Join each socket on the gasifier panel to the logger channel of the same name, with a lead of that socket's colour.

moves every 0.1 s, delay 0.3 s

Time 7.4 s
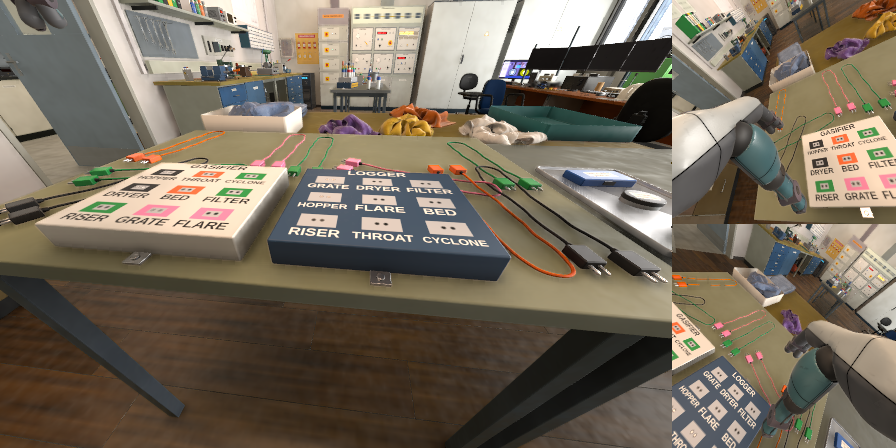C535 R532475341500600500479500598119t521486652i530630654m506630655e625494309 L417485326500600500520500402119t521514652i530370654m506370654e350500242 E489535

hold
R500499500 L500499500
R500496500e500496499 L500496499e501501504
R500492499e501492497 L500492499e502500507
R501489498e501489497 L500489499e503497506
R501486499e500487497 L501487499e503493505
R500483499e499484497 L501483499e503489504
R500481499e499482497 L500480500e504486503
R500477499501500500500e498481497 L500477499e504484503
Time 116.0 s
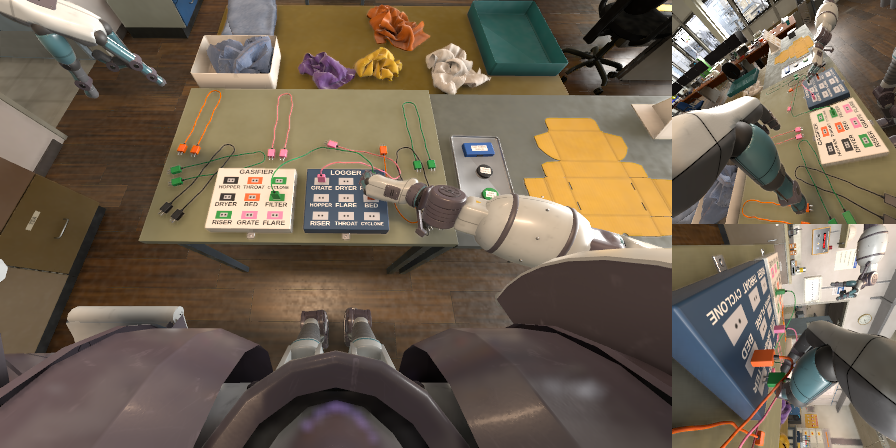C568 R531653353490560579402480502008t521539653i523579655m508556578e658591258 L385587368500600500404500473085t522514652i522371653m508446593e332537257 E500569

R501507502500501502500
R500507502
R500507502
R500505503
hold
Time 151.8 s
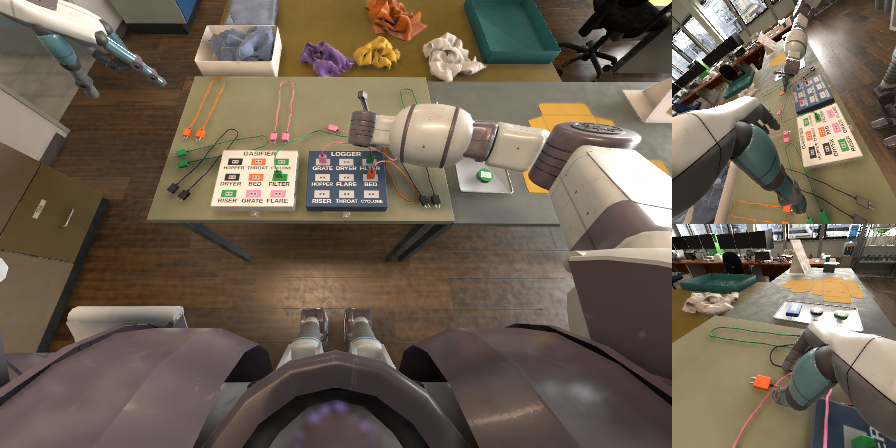C568 R547662403497585553600501504019t521530654i523586655m509554593e616588321 L385587368500600500404500473085t522514652i522371653m508446593e332537257 E500569

R499515512507500501500e493521490
R499509506506500501500e495516491
R500505501504500500500e498512491
R500504499e498510493
Re499506496
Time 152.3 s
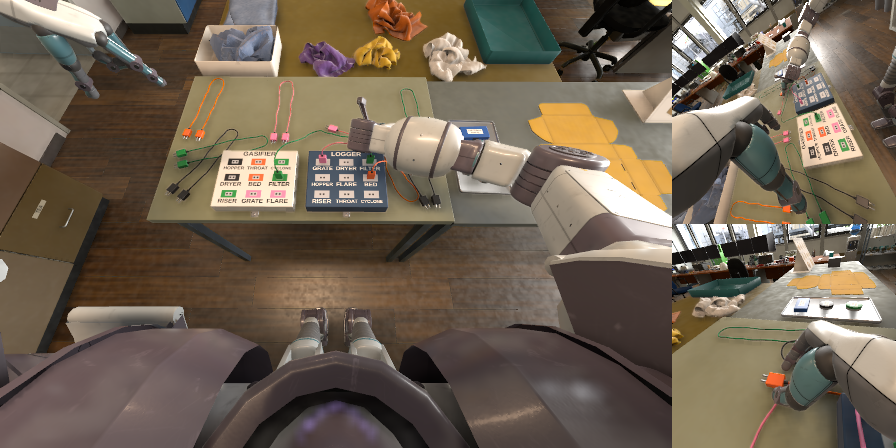C568 R547669410495579561600502505019t521530654i523586655m509554593e612599316 L385587368500600500404500473085t522514652i522371653m508446593e332537257 E500569

hold
hold
Rt498500499i499501500
hold
hold
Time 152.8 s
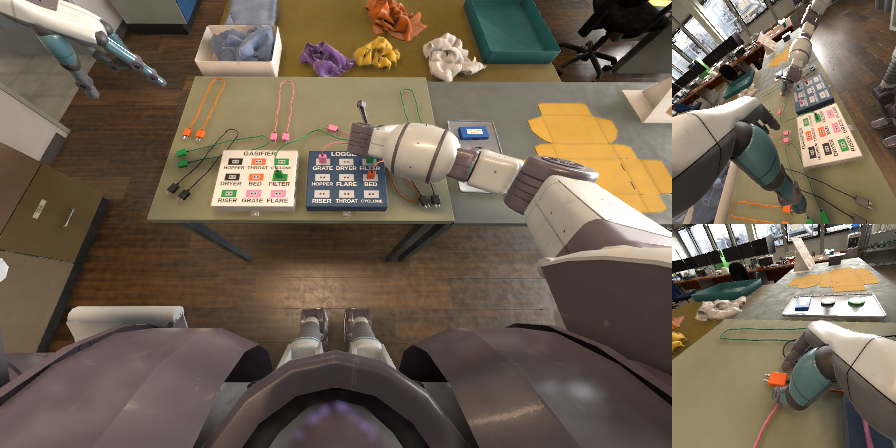C568 R547670411495577564600502505019t522530654i523585655m509554593e612603314 L385587368500600500404500473085t522514652i522371653m508446593e332537257 E500569

Rt499501500i499500500
Rt499504500i500496500
hold
Rt499504500i500496500
Rt499504500i500495500
hold
Rt499504500i500495500
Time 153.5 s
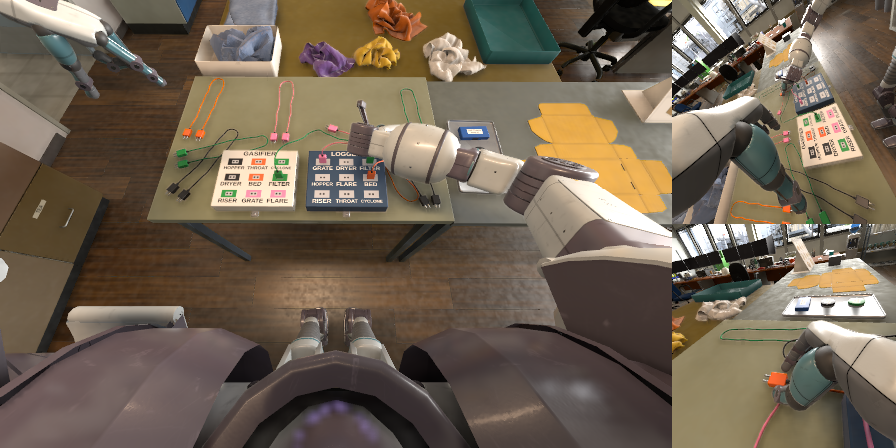C568 R547670411495577564600502505015t522533653i523583655m509554593e612603314 L385587368500600500404500473085t522514652i522371653m508446593e332537257 E500569

Rt499504500i501495500
Rt499500500i500499500
Rt500505498i501494498m500500499
Rt500511497i502489497m500499496
Rt500515496i502485496
Rm500500496
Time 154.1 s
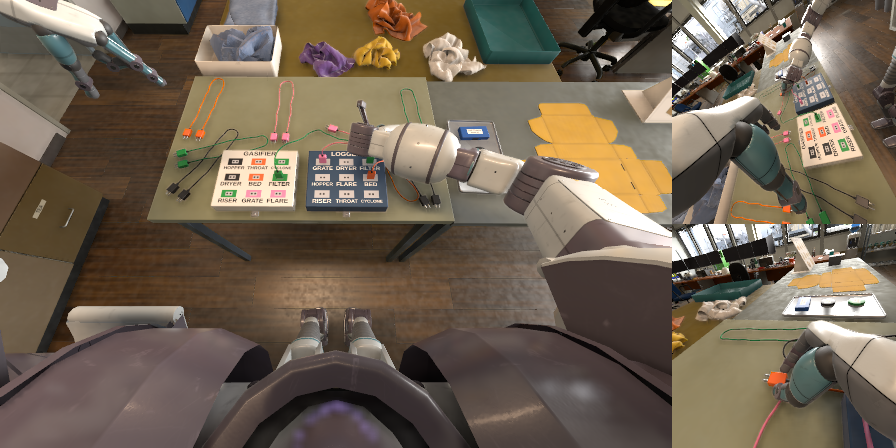C568 R547670411495577564600502505010t522536654i523578655m509554593e612603314 L385587368500600500404500473085t522514652i522371653m508446593e332537257 E500569

Rt500516496i502486496m500500496
Rm500500496
Rt500515496m500500496
hold
Rm500500496
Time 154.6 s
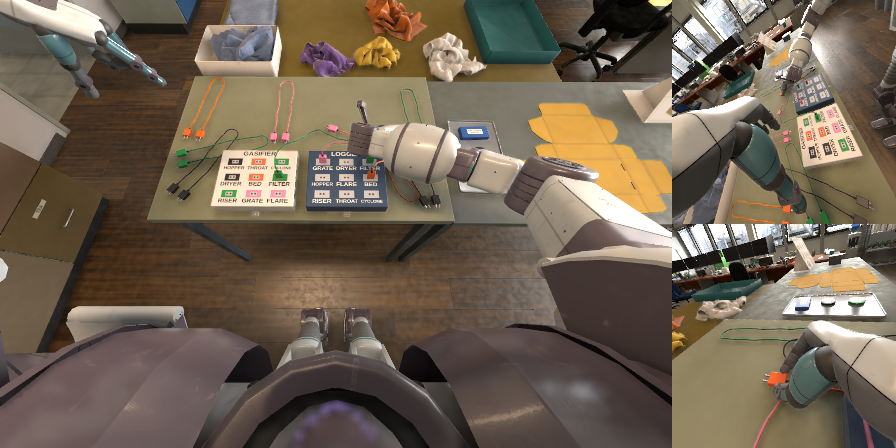C568 R547670411495577564600502505008t522536653i524576655m509554588e612603314 L385587368500600500404500473085t522514652i522371653m508446593e332537257 E500569

hold
R501498500499498500500m500501497
R503492500496493499500e512499492
R506483500494488499500t501513496i501488496m500501498e520495489
R508474499492485498500t502511497i501490497
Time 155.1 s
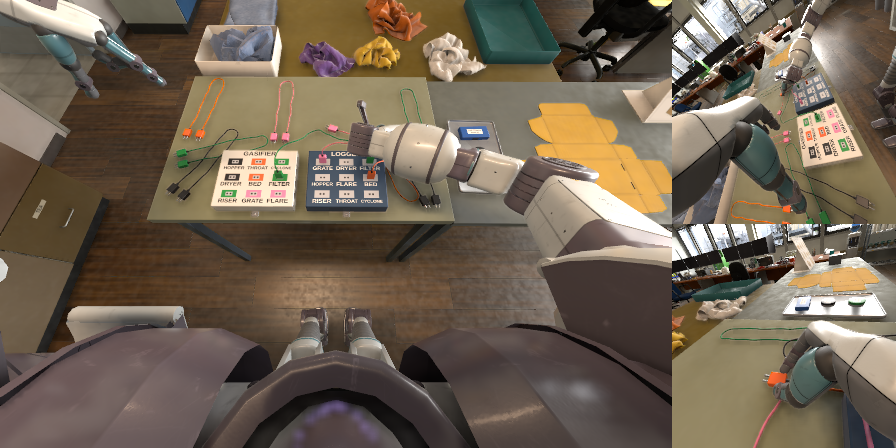C568 R547670411495577564600502505008t523537653i524576655m509554581e612603314 L385587368500600500404500473085t522514652i522371653m508446593e332537257 E500569

R508465500492483498500t502507498i501494498m500501499
R506463501491483498500t502508498i501493498
R505464500491483497500t502510498i502491497e525468500
R504464500491483496500t501509498i501492498e522467501
R501465500492483496500t501510498i501491498e518470502
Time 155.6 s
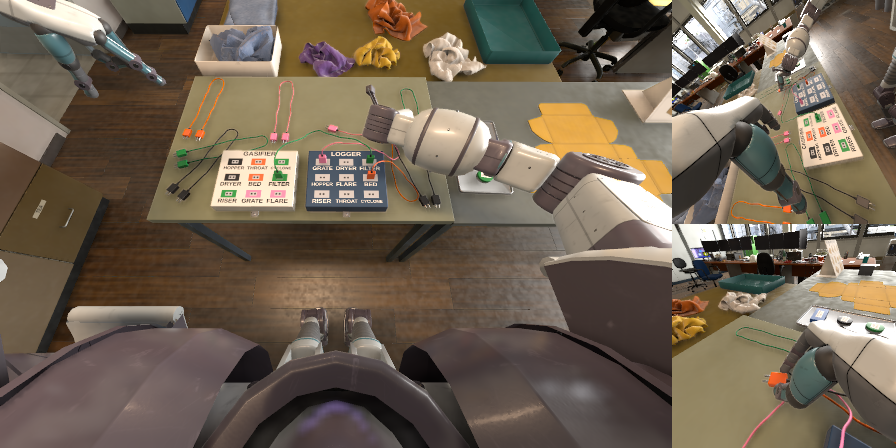C568 R549659411484583553596501527009t521537653i523577655m509556579e623596310 L385587368500600500404500473085t522514652i522371653m508446593e332537257 E500569

R494468497492483496500t501512497i501489497e512475503
R487473494492483495500t502513497i502487496e506480506
R479479493493483495500t502511498i502489497e500484509
R474489491493484495500t502510498i502490497e495489511
R472494492493484494500t501506498i501494498e491492513
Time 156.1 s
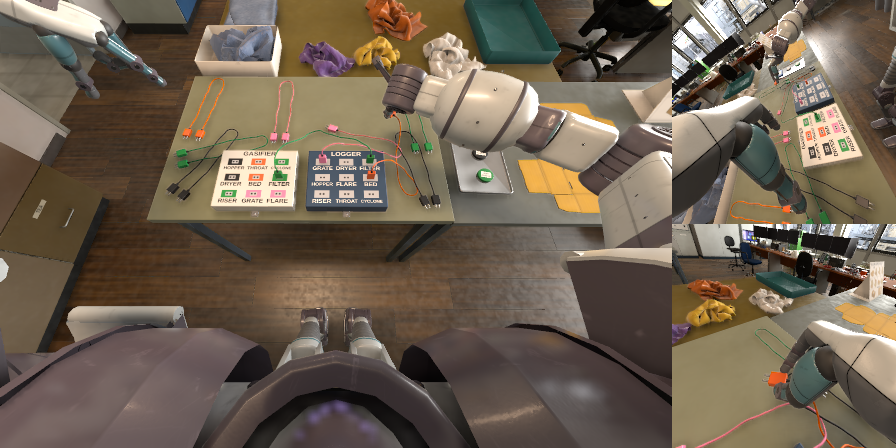C568 R549638409477592531581501558009t522537653i523577655m509556578e633581311 L385587368500600500404500473085t522514652i522371653m508446593e332537257 E500569

R471496492494483493500t501508498i500492498e489492514
R471498491494483493500t501507498i500494498e487493514
R470497491495483493500e486494515
R469497491496483493500i501493498e484494516
R468499490495483493500e483495516
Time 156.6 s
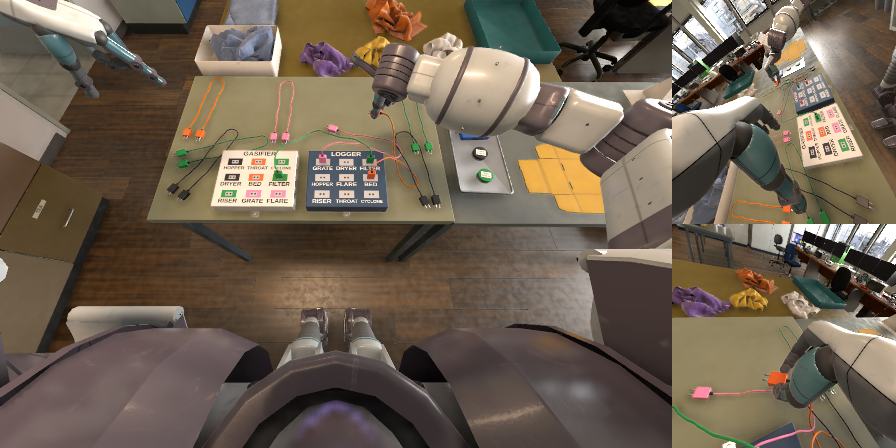C568 R535634403482597513559501580010t522537653i523577655m509556578e630574317 L385587368500600500404500473085t522514652i522371653m508446593e332537257 E500569

R468497491496484492500e481493516
R467497490497484492500t501508498i501492498e479493516
R467499489497483492500t501507499i501493499e479494516
R467499489498483492500e478494517
R466498489499483492500e476494517
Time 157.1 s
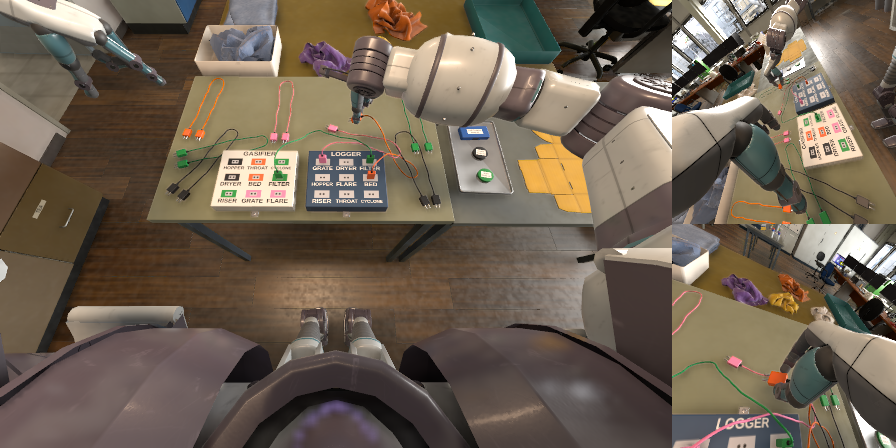C568 R519632398493600502534501594010t522537653i523578655m509556578e620571326 L385587368500600500404500473085t522514652i522371653m508446593e332537257 E500569

R465497489499483492500e475493516
R466498488499483491500e473493515
R466499487500484491500e473493515
R465500486501484492500e472493514
R471500489501487494500
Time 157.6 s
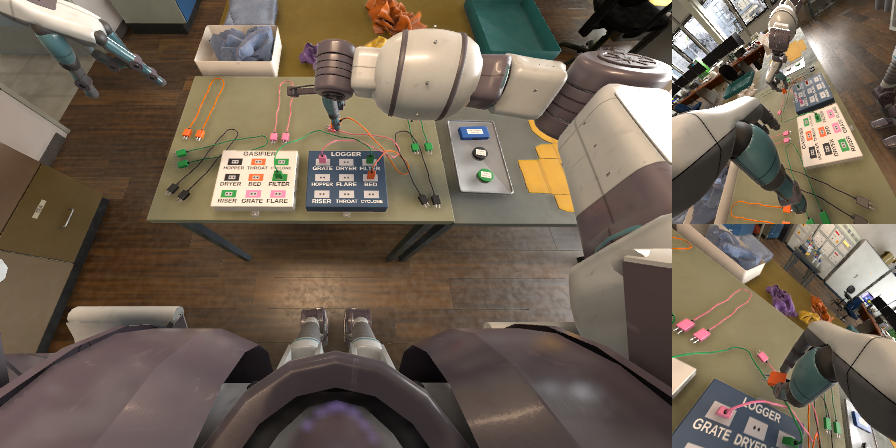C568 R500631391511599499500501600010t522537653i523578655m509556578e608567335 L385587368500600500404500473085t522514652i522371653m508446593e332537257 E500569

R486498495500493497500
hold
R502500500
hold
R494500498501497499500
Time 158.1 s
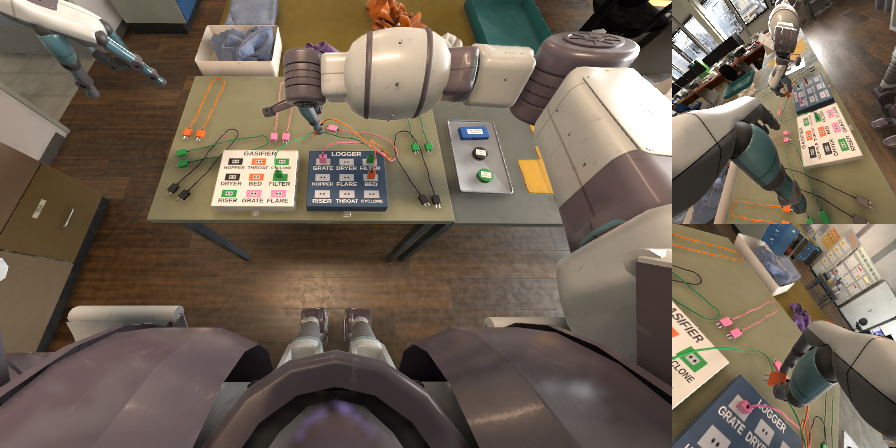C568 R487631387522598504478501598010t522537653i523578655m509556578e596564341 L385588368500600500404500473085t522514652i522371653m508446593e333537257 E500569

R480500492502491495500
R468500486502486493500
R464499484503483492500e470491512
R465499484504483492500e469489512
R466500483504483492500e469491510
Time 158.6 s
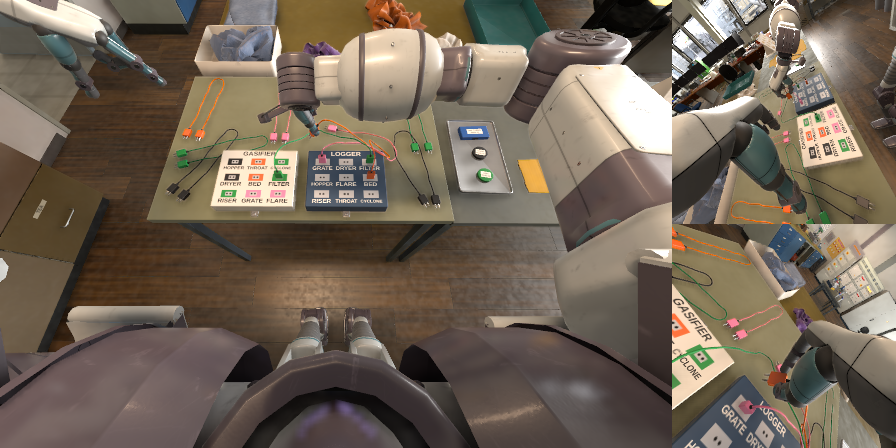C568 R482631384525596507470501595010t522537653i523578655m509556578e592564342 L385587368500600500404500473085t522514652i522371653m508446593e332537257 E500569

R466500482504483493500e469493508
R466499482505483493500e470493507
R466501482505483493500e470493506
R466501482505483494500e471493505
R467500481506483495500e472493504
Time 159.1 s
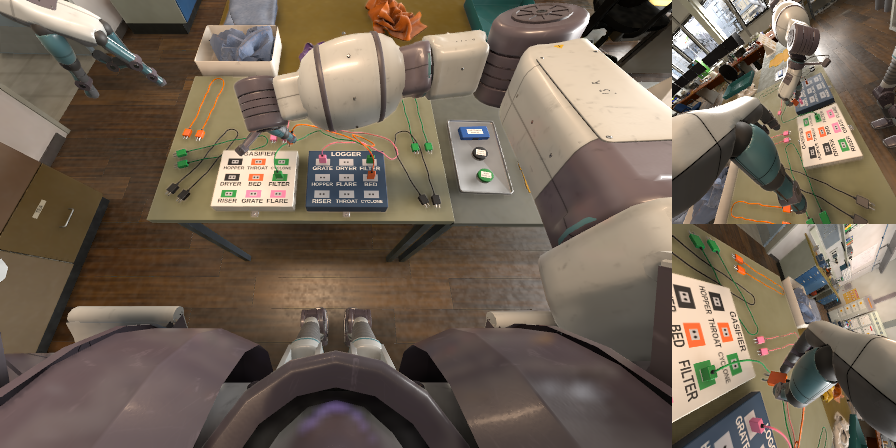C568 R463630375534591524441501581010t522537653i523578655m509556578e576560348 L385587368500600500404500473085t522514652i522371653m508446593e332537257 E500569

R468501480507483495500e472494503
R469501480507483495500e473494502
R469501480507483496500e474494501
R471507480507483496500e476497500
R477517483507483497500e481503499
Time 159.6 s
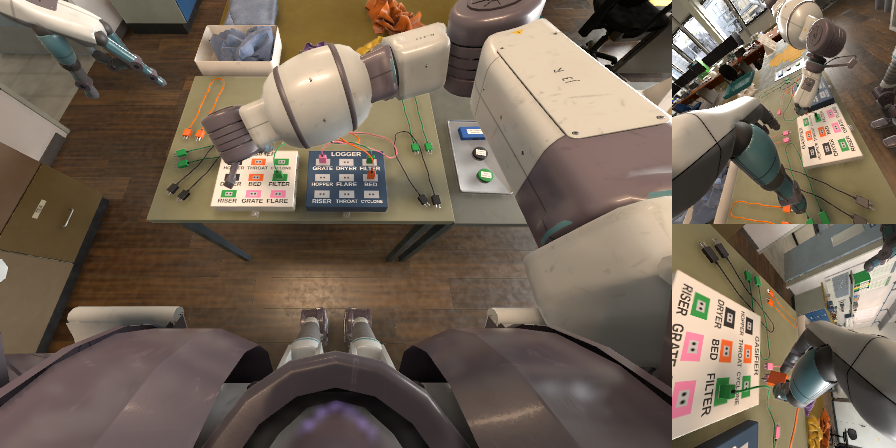C568 R445630366533582546419500558010t523537653i523578655m509556578e559556350 L385587368500600500404500473085t522514652i522371653m508446593e332537257 E500569

R485526487507483497500e489508499
R494532491508483498500t501507498e499513498
R500533493508483499500e513526495
R503529495508483499500t501508498i501492498e525539491
R504525495507484499500t500510497i501490497e527538490
